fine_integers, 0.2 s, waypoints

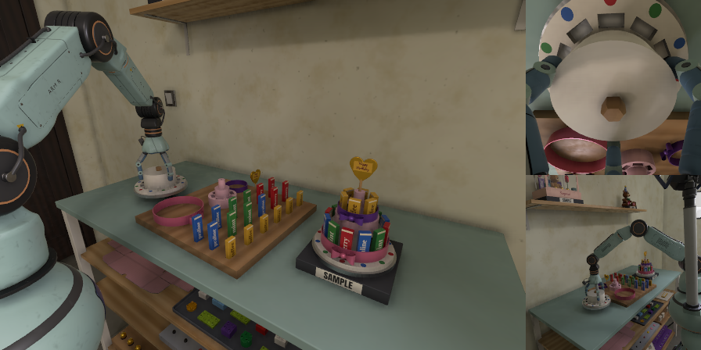R 508 305 945, 0 0 -100, 84 -54 0, 113, tips 0 -65 148, 55 33 148, -55 32 148. Base. Camera -73 -555 1286, 79 51 -34, 55 -84 0
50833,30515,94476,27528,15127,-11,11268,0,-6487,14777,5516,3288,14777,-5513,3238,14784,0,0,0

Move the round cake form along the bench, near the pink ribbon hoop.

50700,30548,93576,27521,15134,56,9754,0,-5296,14865,3449,2327,14778,-3558,2241,14791,3,1,0
